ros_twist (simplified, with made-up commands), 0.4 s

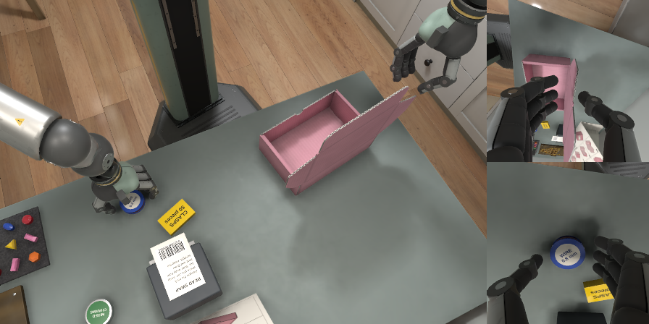R 386 -411 32, 0 1 -100, 1 100 1, 75, tips 0 -47 145, 23 46 147, 0 46 147, -23 46 147. L 598 186 249, 2 -20 -98, 100 0 2, 29, tips 0 24 145, 23 -23 146, 0 -22 146, -23 -23 147. Base. Camera 769 -356 835, -34 24 -91, 58 81 0

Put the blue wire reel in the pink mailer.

right_twist: {linear: {x: -0.004, y: 0.001, z: -0.033}, angular: {x: 0.00, y: 0.01, z: -0.03}}
right_gripper: {position: 0.075}
right_thumb: {thumb_x: 0.000, thumb_y: 0.000, thumb_z: 0.000}
right_index: {index_x: 0.000, index_y: 0.000, index_z: 0.000}
right_middle: {middle_x: 0.000, middle_y: 0.000, middle_z: 0.000}
right_ring: {ring_x: 0.000, ring_y: 0.000, ring_z: 0.000}
left_twist: {linear: {x: -0.001, y: 0.000, z: 0.001}, angular: {x: 0.00, y: 0.00, z: 0.00}}
left_gripper: {position: 0.030}
left_thumb: {thumb_x: 0.000, thumb_y: 0.000, thumb_z: 0.000}
left_index: {index_x: 0.000, index_y: 0.000, index_z: 0.000}
left_middle: {middle_x: 0.000, middle_y: 0.000, middle_z: 0.000}
left_ring: {ring_x: 0.000, ring_y: 0.000, ring_z: 0.000}
cmd_vel: {linear: {x: 0.000, y: 0.000}, angular: {z: 0.000}}
